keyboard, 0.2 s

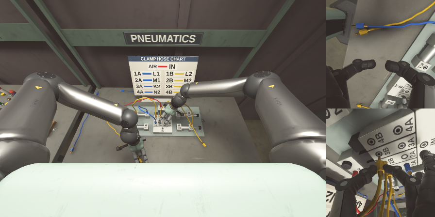R 19 715 405, -33 94 11, -35 -1 -94, 7, tips 0 -14 143, 23 78 145, 0 11 145, -23 77 145. L -144 680 158, -1 100 1, -32 -1 95, 15, tips 0 17 129, 23 -102 129, 0 -16 130, -23 -98 133. Base. Head 0 57. Camera 817, 0 84 54, 100 0 0

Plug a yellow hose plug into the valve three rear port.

R> x7 L> x1
